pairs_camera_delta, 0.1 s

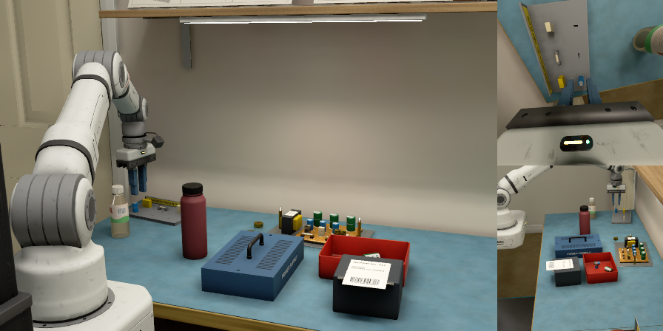R -306 66 1696, 2 97 25, -52 22 -82, 23. Base. Camera 546, -2 -97 -24

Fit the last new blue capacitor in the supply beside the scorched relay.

position x=-11 y=+8 z=+11 rotation rx=+0.2 ry=-0.1 rz=+0.2
